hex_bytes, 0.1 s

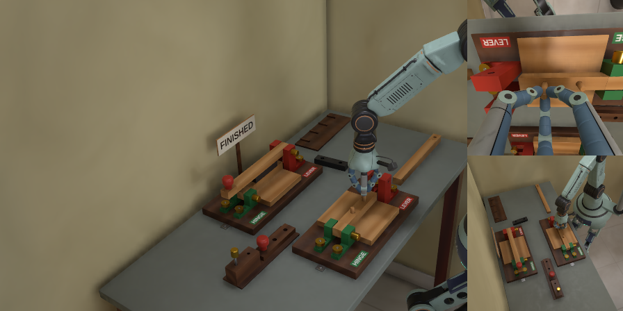R 294 1029 1420, 2 100 3, -94 3 -34, 6, tips 0 -13 146, 9 5 146, -9 5 146. Base. Camera 1150, -5 52 85, 100 9 0

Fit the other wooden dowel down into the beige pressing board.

801801821800800800FFF800800800800800800800800800800800800
